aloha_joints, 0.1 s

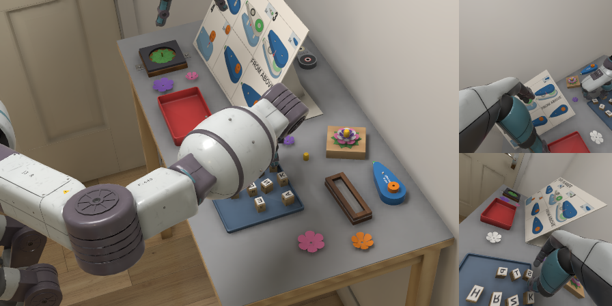R joints -25 115 58 99 126 -54 -45, 738 -332 917, 0 0 -100, 42 91 0, 15, tips 21 33 154, 23 83 155, 9 54 93. L joints 153 22 -82 107 83 -97 84, 655 -93 1175, 0 0 -100, -100 0 0, 119, tips 21 14 152, 30 -130 154, 6 -130 154. Torso joints 286. Camera 249 -1469 2117, 23 68 -70, 92 -38 -6
[2.673, 0.389, -1.425, 1.864, 1.444, -1.693, 1.458, 1.00, 0.021, 0.014, 0.152, 0.030, -0.130, 0.154, 0.006, -0.130, 0.154, -0.443, 2.009, 1.013, 1.721, 2.204, -0.943, -0.794, 0.12, 0.021, 0.033, 0.154, 0.023, 0.083, 0.155, 0.009, 0.054, 0.093, 0.286]

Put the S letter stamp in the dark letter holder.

[2.672, 0.389, -1.426, 1.864, 1.443, -1.693, 1.457, 1.00, 0.021, 0.014, 0.152, 0.030, -0.130, 0.154, 0.006, -0.130, 0.154, -0.465, 2.022, 1.018, 1.712, 2.221, -0.943, -0.836, 0.11, 0.021, 0.034, 0.154, 0.023, 0.081, 0.155, 0.008, 0.054, 0.093, 0.286]
